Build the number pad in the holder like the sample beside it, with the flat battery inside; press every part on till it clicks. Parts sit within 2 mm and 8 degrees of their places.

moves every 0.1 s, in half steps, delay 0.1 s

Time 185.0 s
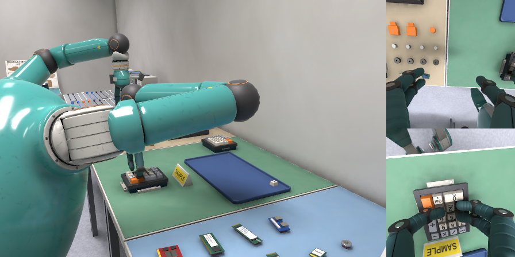C515 R459593482494599515467484593016t500484626i512517631m488517630e528533438 L439559548500600500540500408098t500558645i512443646m488443647e367515563

R499530503t500497504
R499532503t500496505
R499530503t500495507
Rt500495508
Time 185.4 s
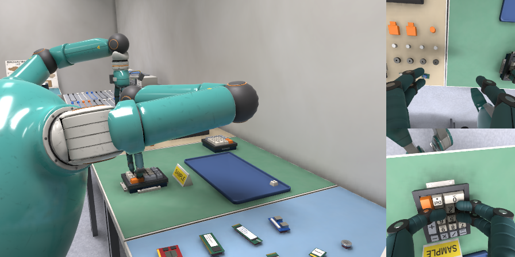C515 R459594482495599513467486593016t500484624i512517630m488517630e527534439 L439559548500600500540500408098t500558645i512443646m488443647e367515563

Rt500494509
Rt500493510
Rt500493511i500501501
Rt500492510
R499532503505500502500t500492510
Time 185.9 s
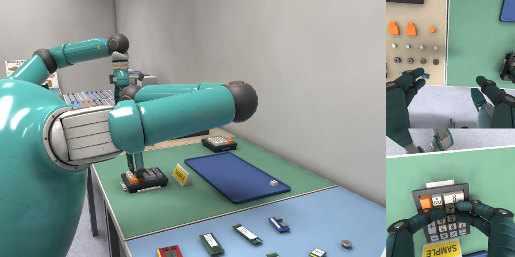C515 R459594482495599513467486593016t500484626i512517631m488517630e527534439 L439559548500600500540500408098t500558645i512443646m488443647e367515563

R499534503t500491511
Rt500490511
Rt500489511
Rt500488511
R499536503t500488512
R499534503t500487512
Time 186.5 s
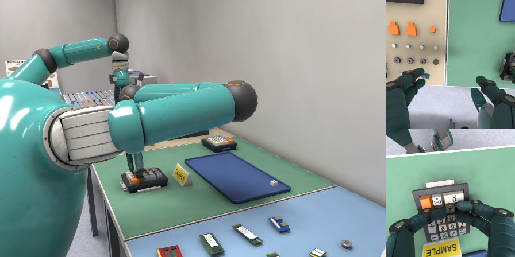C515 R458593482496599514467486593016t500484627i512518631m488517630e527533440 L439559548500600500540500408098t500558645i512443646m488443647e367515563

R499530503
R500526500
R500526500t500487511
hold
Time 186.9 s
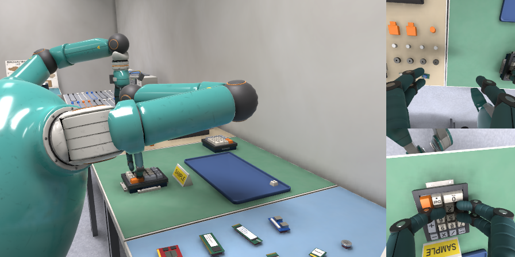C515 R458593483496599514467485593017t500483629i512518631m488517630e527533439 L439559548500600500540500408098t500558645i512443646m488443647e367515563

Rt500486510
hold
R504520500t500481510i500504500m500504501
R515496499501500502500t500480510
R540478495498500501500t500480509m500504500
